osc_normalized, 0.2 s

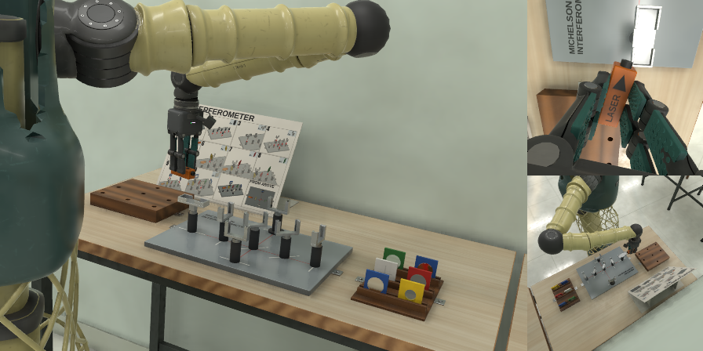R 493 -389 164, 0 1 -100, -66 75 0, 23. Base. Camera -1033 -329 590, 95 -17 -28, -15 -98 9

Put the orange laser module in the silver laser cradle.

[-0.204, -0.102, -0.014, 0.002, -0.002, 0.186, 1.00, 0.000, 0.000, 0.000]
